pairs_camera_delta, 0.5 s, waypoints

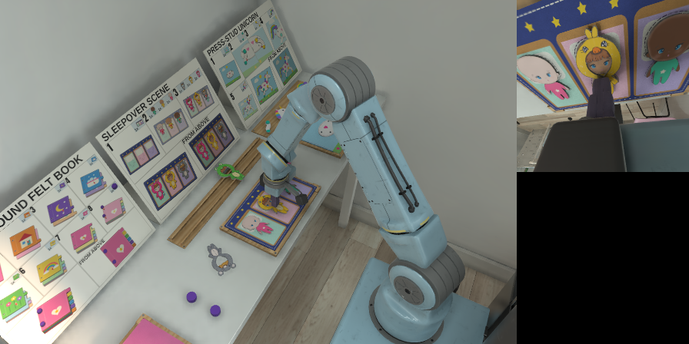R 48 84 1239, 1 69 72, 53 -62 58, 0. Camera 1751, -1 -69 -72

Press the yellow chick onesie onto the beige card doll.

position x=+0 y=+8 z=+8 rotation rx=+0.0 ry=+0.0 rz=+0.0
